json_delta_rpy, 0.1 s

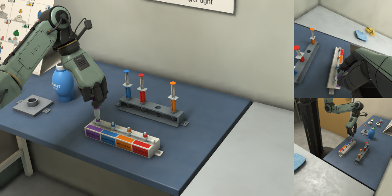R 452 -209 136, 23 6 -97, -61 -77 -19, 12, tips 18 38 149, 32 69 151, 7 68 150, -14 52 67. Base. Camera -733 -680 903, 82 22 -52, 22 -97 -5

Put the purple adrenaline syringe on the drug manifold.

{"arm": {"rotation": {"roll": 0.3, "pitch": -0.2, "yaw": 3.7}, "grip": 0.21, "thumb": {"thumb_x": 1.0, "thumb_y": -2.2, "thumb_z": -1.0}, "index": {"index_x": 0.0, "index_y": 5.1, "index_z": -1.0}, "middle": {"middle_x": -0.1, "middle_y": 6.3, "middle_z": -1.0}, "ring": {"ring_x": 0.0, "ring_y": -2.1, "ring_z": 4.0}}}
